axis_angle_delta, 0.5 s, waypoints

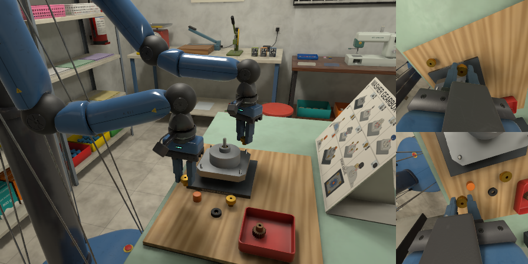R 451 -152 929, 0 0 -100, 97 -25 0, 26. L 613 78 936, 0 0 -100, 76 -65 0, 24. Base. Camera 577 -752 1367, -13 89 -44, 99 13 -3

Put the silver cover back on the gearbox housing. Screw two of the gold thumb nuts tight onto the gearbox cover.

right position: 2.5 6.1 3.0; rotation: 0.00 0.00 1.00 65.9; gripper: 0.0
left position: 0.3 -3.9 2.6; rotation: -0.01 0.00 1.00 57.4; gripper: 0.0
base: 0.0 0.0 0.0
